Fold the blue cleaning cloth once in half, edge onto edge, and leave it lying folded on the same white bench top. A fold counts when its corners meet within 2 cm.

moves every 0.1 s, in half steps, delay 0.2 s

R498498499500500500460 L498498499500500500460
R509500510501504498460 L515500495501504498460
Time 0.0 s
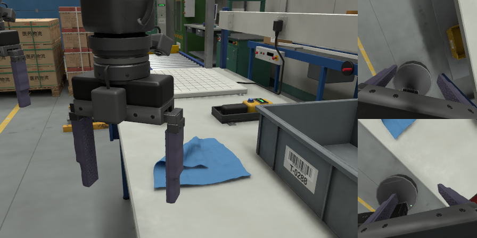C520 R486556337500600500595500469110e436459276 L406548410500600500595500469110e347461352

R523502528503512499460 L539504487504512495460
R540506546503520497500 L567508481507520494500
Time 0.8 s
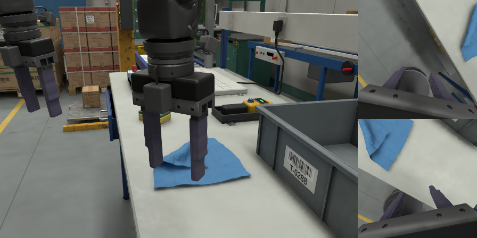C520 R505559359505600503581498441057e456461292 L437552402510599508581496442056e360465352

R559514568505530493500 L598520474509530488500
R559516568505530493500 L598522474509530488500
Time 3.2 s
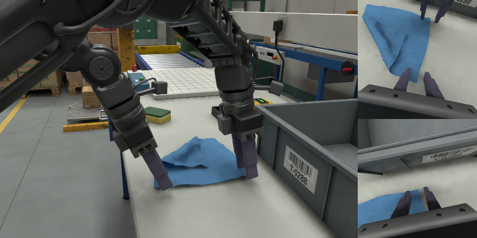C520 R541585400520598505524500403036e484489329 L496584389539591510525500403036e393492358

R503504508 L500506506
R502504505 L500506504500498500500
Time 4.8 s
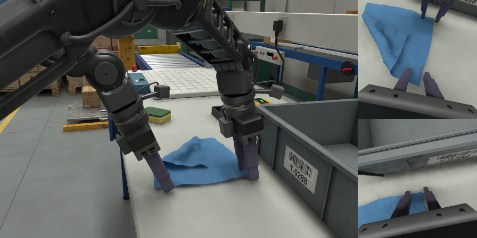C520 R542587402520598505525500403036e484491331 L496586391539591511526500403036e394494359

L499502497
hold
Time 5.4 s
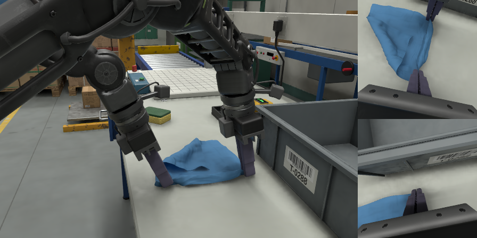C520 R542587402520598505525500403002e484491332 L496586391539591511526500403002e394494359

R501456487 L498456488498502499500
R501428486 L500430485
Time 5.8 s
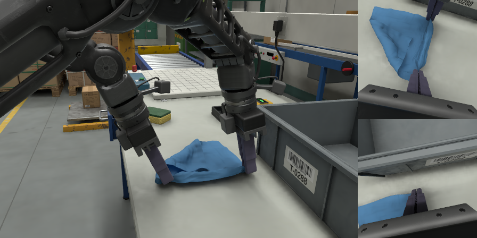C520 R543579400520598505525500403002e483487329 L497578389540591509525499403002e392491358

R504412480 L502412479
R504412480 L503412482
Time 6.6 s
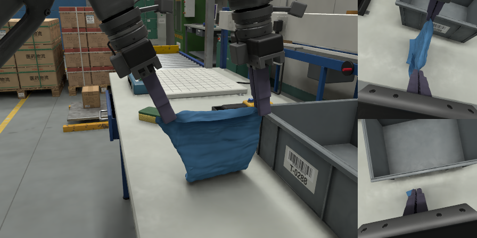C520 R545543392520598505525500403002e478478322 L499542381540591509525499403002e390485351

R499472491e476490529 L499470491
R498480495497498501500e467494534 L498478493
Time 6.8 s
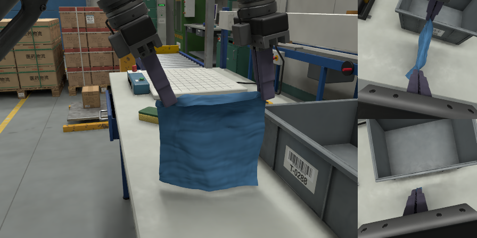C520 R545537390520598505525500403002e476477323 L499535380540591510525499403002e392486350

R498480495498500499500e469494535 L498480495
R500482496501500498500e479496520
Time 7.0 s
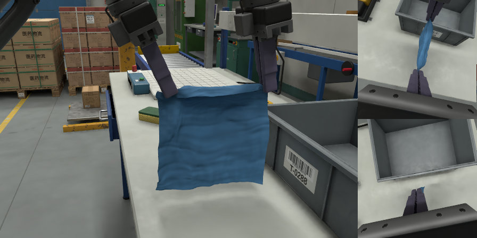C520 R545534390520598505525500403002e472476326 L499533379539591509525499403002e392486350

hold
L497500497
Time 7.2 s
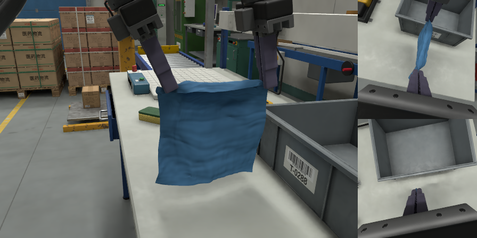C520 R545532390520598505525500403002e470475329 L499531379539591509525499403002e393487350

hold
L496498499
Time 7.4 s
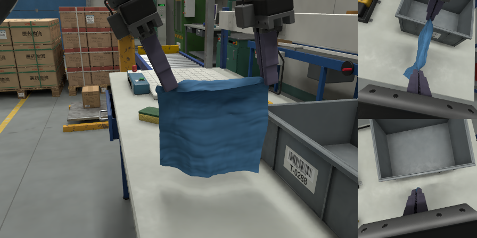C520 R545532390520598505525500403002e470475329 L499531379539591509525499403002e393487349

hold
hold
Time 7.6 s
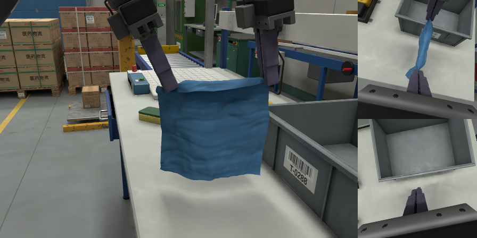C520 R545532390520598505525500403002e470476329 L499531379539591509525499403002e393486349

R497498497 L494498498
R495496496
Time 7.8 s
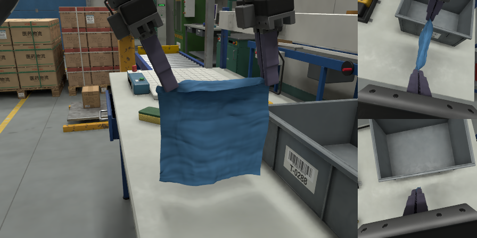C520 R545532390520598505525500403002e470476329 L499531379539591509525499403002e393487349

L494496498
hold
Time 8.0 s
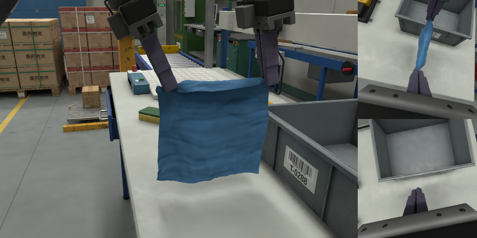C520 R545532389520598505525500403002e470475328 L499531379539591509525499403002e392486349

hold
hold
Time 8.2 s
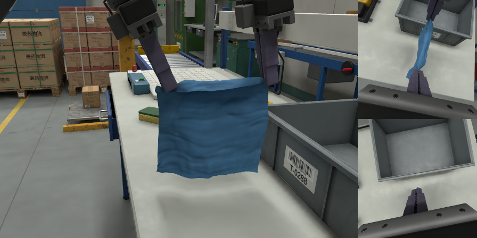C520 R545532389520598505525500403002e469475328 L499531379539591509525499403002e392486349

hold
hold
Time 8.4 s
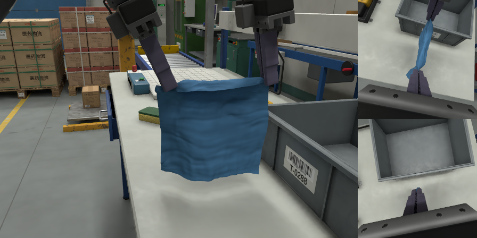C520 R545532389520598505525500403002e470475328 L499531379539591509525499403002e392486349

hold
hold
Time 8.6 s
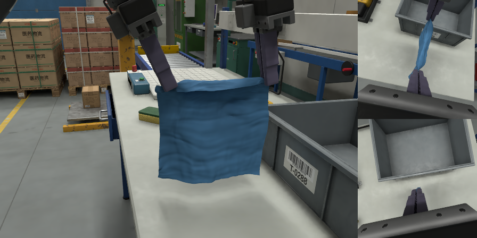C520 R545532389520598505525500403002e470475328 L499531379539591509525499403002e392486349

hold
hold
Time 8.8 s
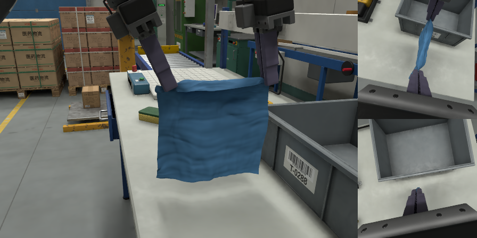C520 R545532389520598505525500403002e470475328 L499531379539591509525499403002e392486349

hold
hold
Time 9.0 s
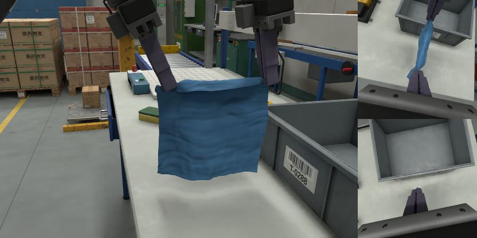C520 R545532389520598505525500403002e470475328 L499531379539591509525499403002e392486349

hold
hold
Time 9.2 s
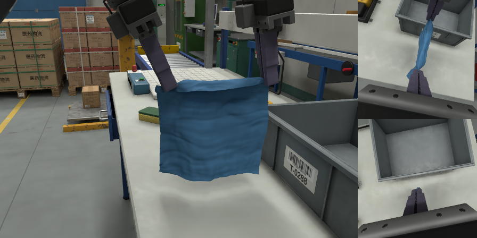C520 R545532389520598505525500403002e470475328 L499531379539591509525499403002e392486349

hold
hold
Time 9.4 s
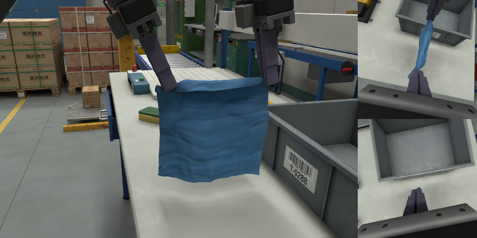C520 R545532389520598505525500403002e470475328 L499531379539591509525499403002e392486349

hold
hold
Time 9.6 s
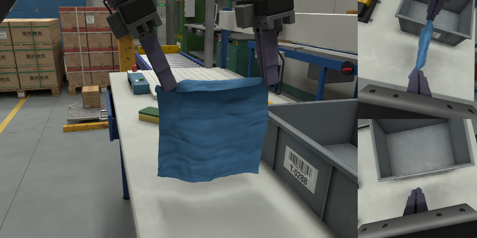C520 R545532389520598505525500403002e470475328 L499531379539591509525499403002e392486349

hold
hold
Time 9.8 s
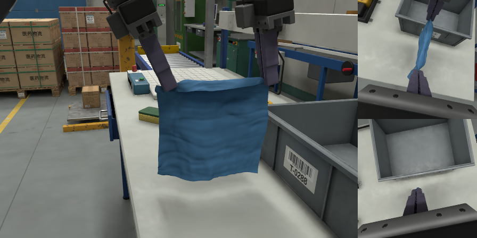C520 R545532389520598505525500403002e470475328 L499531379539591509525499403002e392486349

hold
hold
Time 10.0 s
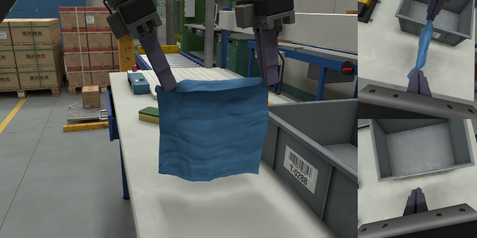C520 R545532389520598505525500403002e470475328 L499531379539591509525499403002e392486349

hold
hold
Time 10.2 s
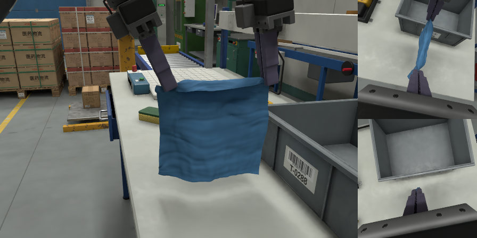C520 R545532389520598505525500403002e470475328 L499531379539591509525499403002e392486349

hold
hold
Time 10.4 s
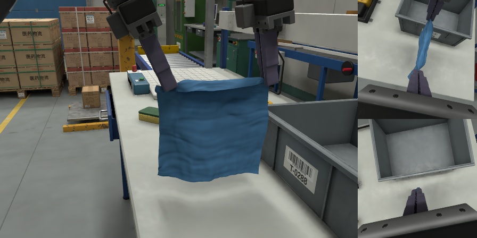C520 R545532389520598505525500403002e470475328 L499531379539591509525499403002e392486349

R493506523504500500500 L494506521
R491514550510500502500 L490514548
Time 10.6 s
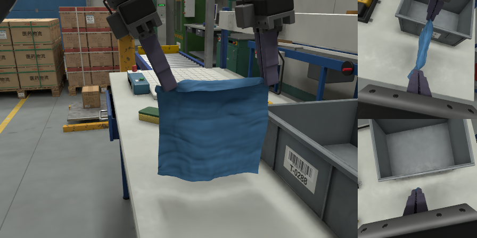C520 R545532389520598505525500403002e470475328 L499531379539591509525499403002e392486349

R489524573514500503500 L487524572
R485528587518500503500 L484530584503500499500
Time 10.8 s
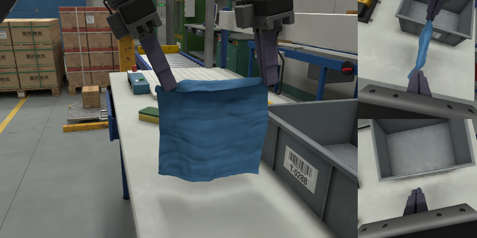C520 R544533393520598507525502403002e470477331 L499532382539591510525500403002e392487352

R483536588520500504500 L483536586
R482542583522500504500 L481544581
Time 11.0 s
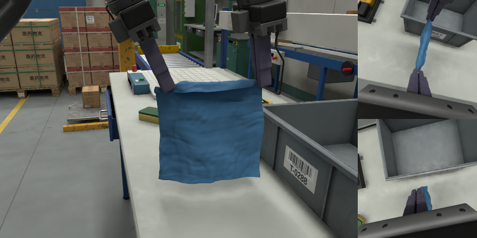C520 R543536402518598512525508403002e471480335 L497535391539591509525499403002e392490356

R481550576522500504500 L481552576
R478556573522500504500 L478556573500498500500
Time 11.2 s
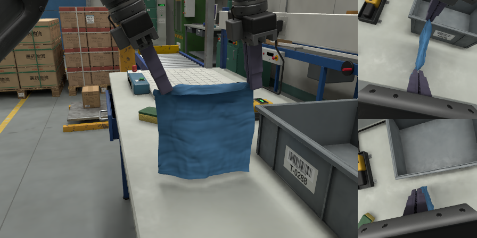C520 R541542413516596521524517405002e472483337 L495541402540591510524500403002e392493360

R479558571520500504500 L479558571
R479560569516500504500 L477562568
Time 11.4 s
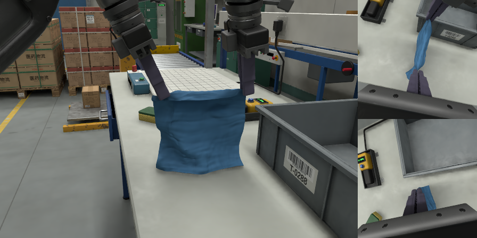C520 R540547420515595527524523406002e472485339 L494546409540591510525500403002e392496365

R483566560510500502500 L481566559
R485568544504500500500 L486568542
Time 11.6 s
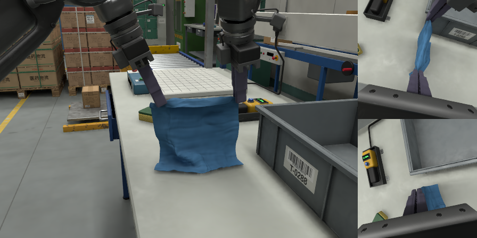C520 R538554428513594533524529407002e473488342 L492553416539591510525500403002e392500368

R495560507493500497500 L496560505
R505548472481500495500 L504548474
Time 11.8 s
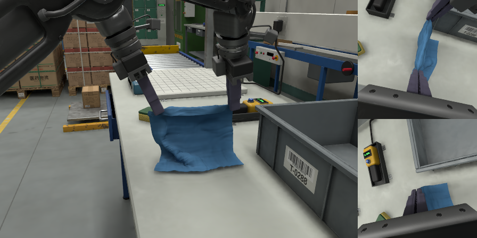C520 R536561434512593535523532408002e474492345 L490560423540591510525500403002e391503371

R507534460481500495500 L505534459
R506522464485500494500 L504524463
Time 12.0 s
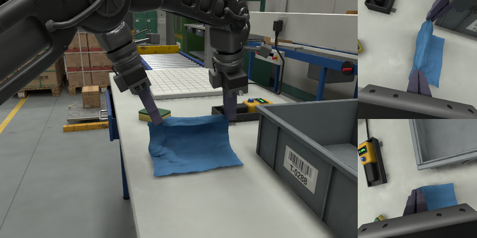C520 R536568433513594531524527407002e473494347 L491567422540591510525500403002e391502371

R502512477491500496500 L502512477
R499502491
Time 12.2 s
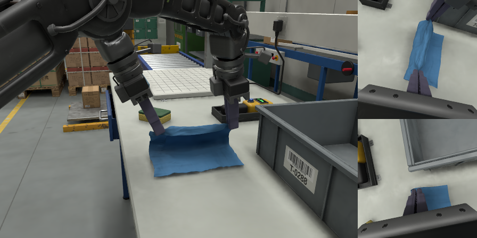C520 R537572429515596524524520405002e473494348 L492571418540591511525500403002e390499369

hold
hold
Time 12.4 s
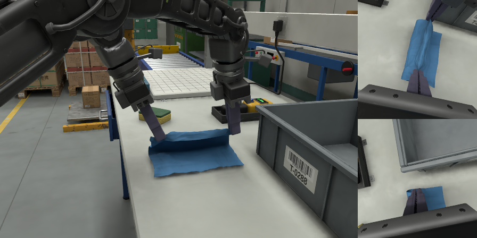C520 R538573428516596522524517405002e473495348 L492572416540591511525500403002e391499369

hold
hold
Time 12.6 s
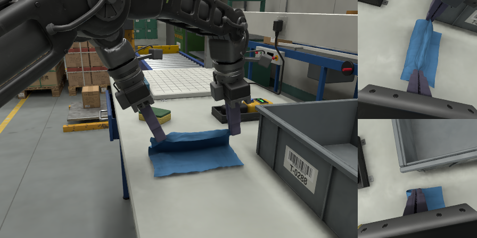C520 R538573427516596522524517405002e473495348 L492572416540591510525500403002e391499369

hold
L497496497
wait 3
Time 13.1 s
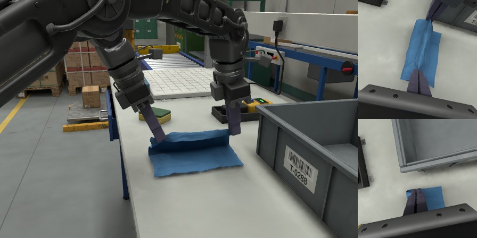C520 R538573427516596522524517405002e473495348 L492572416540591510525500403002e391499369

R497504490498500499500 L497506490
R498514482494498498500 L499516480
R501520475493498497500 L500522472500498500500
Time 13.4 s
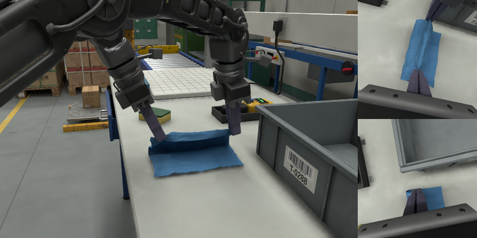C520 R538573427516596521524517404002e473494348 L492572415539591510525500403002e391499369

R501526470490498498500 L499526470
R502526468488498497500 L500528468500498500500
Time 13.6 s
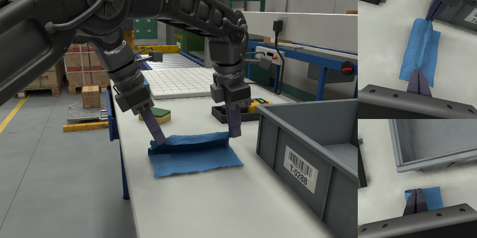C520 R538576424517597518525514404002e473494348 L493575413539591510526500403002e391498368

R501528466488496497500 L501528466500498500500
R502526468489496496500 L501528466500498500500
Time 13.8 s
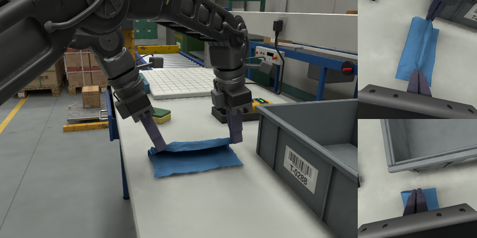C520 R538578422517597516526511404002e473494348 L493577410539591511526500403002e391497367

R502524468489498496500 L500526468500498500500
R499520476491498496500 L499522474500498500500
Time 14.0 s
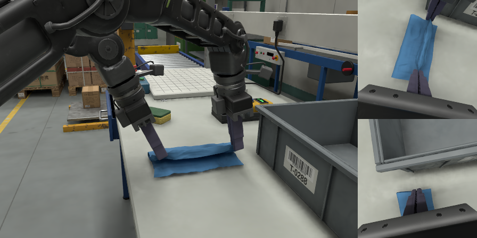C520 R539582418518598511527506404002e473494348 L493581406539591511527500404002e391496365

R500514483494498498522 L498514482500498500522
R499506491 L497506490
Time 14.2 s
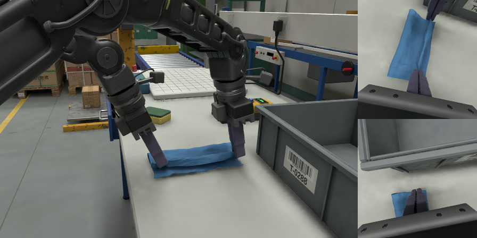C520 R539584415519598508528502404002e472494348 L494584403539591511528500404002e392496364

L498502495
hold
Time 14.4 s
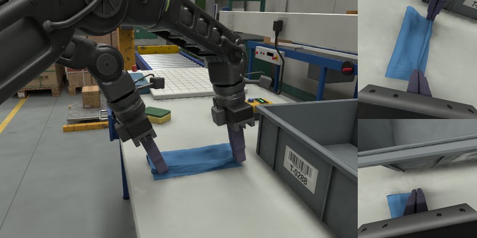C520 R539586414520598506529500404002e472494348 L494585402539591512528500404002e392496363

hold
hold
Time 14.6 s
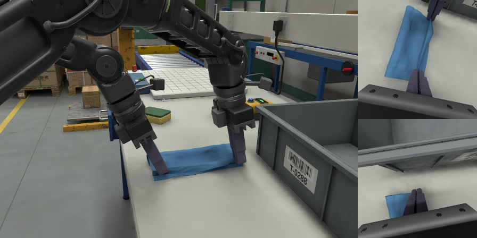C520 R539586414520598506529500404011e472494348 L494586402539591511528500404012e392496363

hold
hold
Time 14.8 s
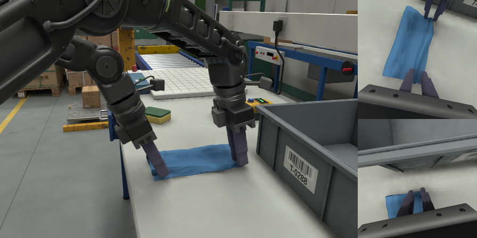C520 R539586414520598506529500404024e472494348 L494586402539591511528500404024e392496363

R496480488 L492480486
R497460475500502500540 L489462474501500498540
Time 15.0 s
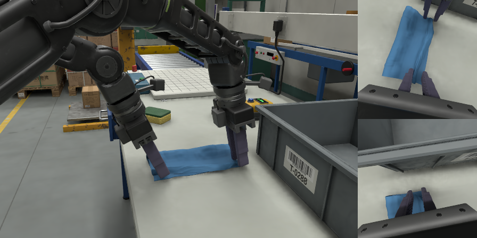C520 R539586414520598506529500404024e472494348 L494586402539591511528500404024e392496363

R495438468500502500540 L488440465501500498540
R498428467500500500540 L490430466500500500540
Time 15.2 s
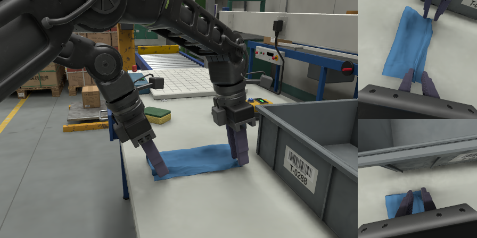C520 R539581410520598506528500404024e472491346 L492580398540591512528500404024e391492362

R499424470500500500540 L495424468500500500540
R502426473497500501540 L499424474500500500540
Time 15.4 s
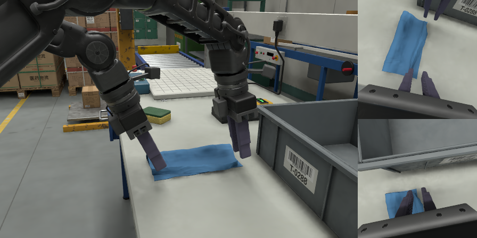C520 R539574408520598506528500404028e471486342 L492574395540591512528500404031e388487359

R503440482498500499540 L501438481499500502540
R503458488500500500540 L501458487499500502540
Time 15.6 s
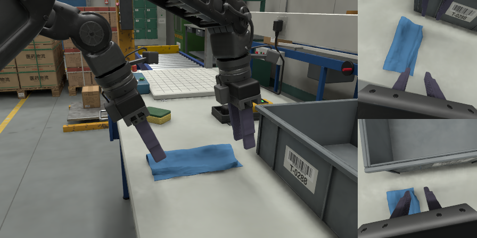C520 R540566405520598506528500404046e470483340 L492566392540591512528500404049e387484357

R498478493500500500540 L500478494500500500540
R497492497500500500540 L499492497500500500540
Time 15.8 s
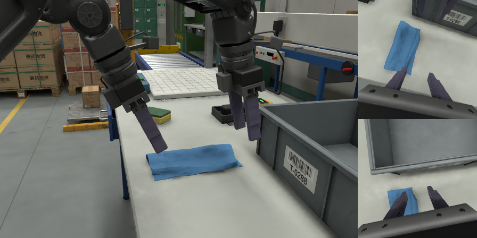C520 R540562404520598506528500404064e470482338 L492561391539591512528500404064e387483356

R498498499500500500537 L498498499500500500539
R498498499 L498498499
